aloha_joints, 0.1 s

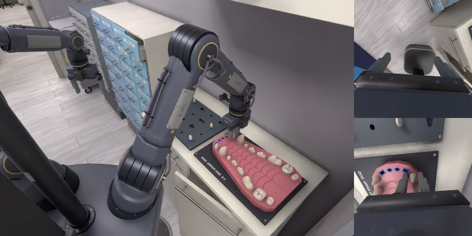R joints 12 22 -37 100 -1 47 -87, 350 -495 827, 0 0 -100, 67 -74 0, 25. L joints -22 24 -5 93 -18 70 25, 456 133 955, 0 0 -100, 0 -100 0, 110. Torso joints 427. Base. Camera -257 -352 1454, 74 11 -66, 11 -99 -4
[-0.385, 0.423, -0.082, 1.623, -0.319, 1.222, 0.436, 1.00, 0.202, 0.388, -0.654, 1.749, -0.016, 0.822, -1.515, 0.23, 0.427, 0.000, 0.000, 0.000]

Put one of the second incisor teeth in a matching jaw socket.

[-0.385, 0.423, -0.083, 1.623, -0.319, 1.222, 0.435, 1.00, 0.150, 0.362, -0.692, 1.738, -0.024, 0.865, -1.501, 0.23, 0.427, 0.000, 0.000, 0.000]
